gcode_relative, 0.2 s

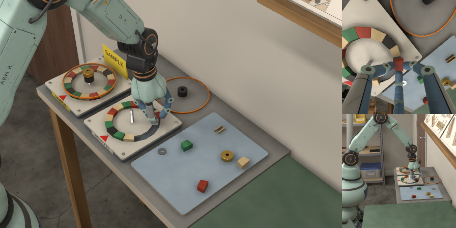R 471 49 51, 11 -9 -99, 34 -93 12, 16, tips 0 -19 146, 16 9 146, -10 6 144. Base. Camera -82 -757 1002, 43 58 -69, 80 -60 -1

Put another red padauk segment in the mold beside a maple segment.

G91 G1 X0.0 Y0.0 Z0.0 A0.0 B0.0 C0.0 S1.0
